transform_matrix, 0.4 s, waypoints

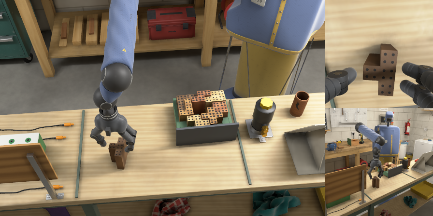R 984 -266 116, 0 -1 -100, -39 92 -1, 70, tips 0 -47 176, 15 46 178, -15 46 178. Base. Camera 1534 279 1258, -53 -33 -78, -49 87 -3
matrix: -0.923 -0.385 0.004 0.984 -0.385 0.923 -0.008 -0.266 0.000 -0.009 -1.000 0.116; gripper: 0.070; thumb: 0.000 -0.047 0.176; index: 0.015 0.046 0.178; middle: -0.015 0.046 0.178
base: 0.000 0.000 0.000

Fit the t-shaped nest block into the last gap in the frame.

matrix: -0.923 -0.385 0.006 0.985 -0.385 0.923 -0.008 -0.266 -0.003 -0.009 -1.000 0.105; gripper: 0.052; thumb: 0.000 -0.040 0.175; index: 0.015 0.040 0.177; middle: -0.015 0.039 0.177
